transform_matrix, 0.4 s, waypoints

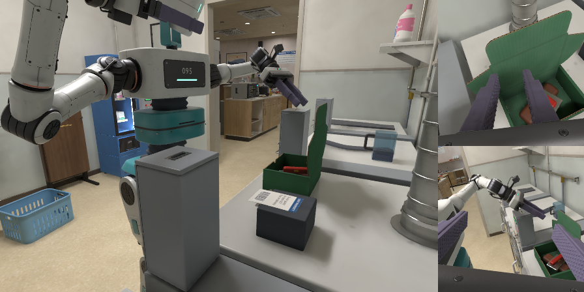R 357 -212 1343, 3 99 -15, 94 -8 -32, 128. L 495 219 1129, 75 -14 -64, -18 -98 0, 36. Base. Camera 835 -641 1206, -62 74 -26, 77 64 -1
right matrix: 0.328 0.944 0.029 0.357 0.129 -0.075 0.989 -0.212 0.936 -0.320 -0.146 1.343; gripper: 0.128
left matrix: 0.632 -0.178 0.754 0.495 -0.112 -0.984 -0.139 0.219 0.767 0.004 -0.642 1.129; gripper: 0.036
base: 0.000 0.000 0.000

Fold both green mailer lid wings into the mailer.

right matrix: 0.328 0.944 0.032 0.357 0.127 -0.078 0.989 -0.213 0.936 -0.320 -0.146 1.343
left matrix: 0.633 -0.177 0.753 0.496 -0.112 -0.984 -0.137 0.218 0.766 0.002 -0.643 1.129
base: 0.002 0.000 0.100
